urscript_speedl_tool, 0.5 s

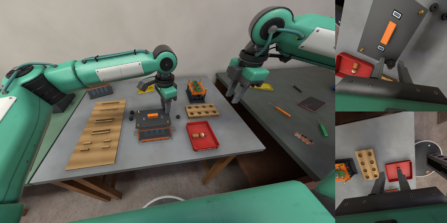R 239 252 331, 0 100 0, 15 0 -99, 31. L -10 341 368, 0 100 0, -43 0 90, 34. Base. Head -8 45. Camera 457, 0 71 71, 100 0 0

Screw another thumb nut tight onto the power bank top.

speedl(in_tool([0.000, 0.000, 0.000, 0.00, 0.00, 0.00]), a=5) # right
rq_move(183) # right
speedl(in_tool([0.032, 0.021, -0.050, 0.00, 0.01, -0.62]), a=5) # left
rq_move(177) # left
set_base([0.000, 0.000, 0.000])
set_head([0.00, 0.00])
